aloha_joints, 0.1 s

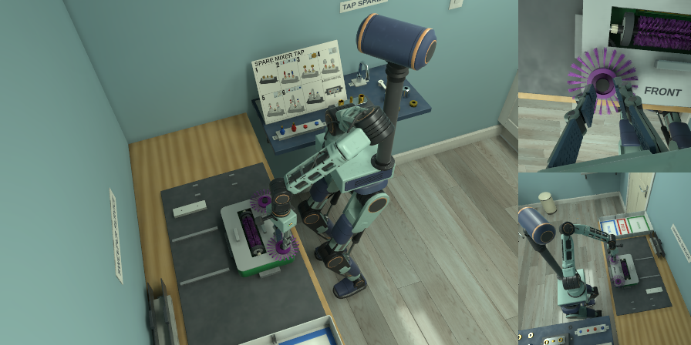R joints -89 50 -66 116 58 53 152, 382 272 117, 4 0 -100, 34 -94 1, 32. Torso joints 380. Base. Camera 594 1131 1490, -13 -66 -74, -95 30 -10
[-1.545, 0.865, -1.148, 2.018, 1.007, 0.930, 2.657, 0.23, 0.380, 0.000, 0.000, 0.000]

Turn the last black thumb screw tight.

[-1.584, 0.757, -1.181, 2.061, 0.952, 0.878, 2.447, 0.23, 0.380, 0.000, 0.000, 0.000]
